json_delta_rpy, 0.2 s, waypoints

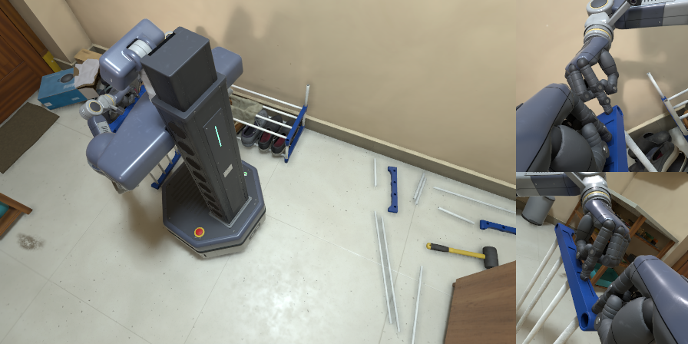R 448 -182 582, 7 46 -88, 30 83 46, 0, tips 21 44 80, 17 51 125, 6 44 74, -10 40 67, -22 38 60. L 439 -108 582, 5 -48 -88, -23 85 -48, 0, tips 21 -44 81, 17 -51 126, 7 -43 74, -10 -40 66, -23 -39 60. Base. Camera -592 334 1586, 31 -37 -88, -82 -56 -5

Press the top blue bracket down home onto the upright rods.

{"right": {"position": {"x": 3.6, "y": -1.9, "z": -13.4}, "rotation": {"roll": -1.9, "pitch": 1.1, "yaw": -0.4}, "thumb": {"thumb_x": 0.4, "thumb_y": 0.2, "thumb_z": 0.0}, "index": {"index_x": 6.9, "index_y": -29.7, "index_z": -15.9}, "middle": {"middle_x": 0.0, "middle_y": 0.0, "middle_z": -0.1}, "ring": {"ring_x": 0.1, "ring_y": -0.2, "ring_z": 0.0}, "little": {"little_x": 0.0, "little_y": 0.0, "little_z": -0.1}}, "left": {"position": {"x": 0.3, "y": -0.6, "z": -20.1}, "rotation": {"roll": 3.0, "pitch": 1.6, "yaw": -0.3}, "thumb": {"thumb_x": 0.5, "thumb_y": -0.1, "thumb_z": 0.7}, "index": {"index_x": 7.7, "index_y": 31.2, "index_z": -16.5}, "middle": {"middle_x": 0.0, "middle_y": 0.0, "middle_z": -0.1}, "ring": {"ring_x": 0.0, "ring_y": 0.1, "ring_z": 0.7}, "little": {"little_x": 0.3, "little_y": 0.0, "little_z": 0.2}}, "base": {"forward": 0.2, "left": 0.0, "turn_left": 0.0}}
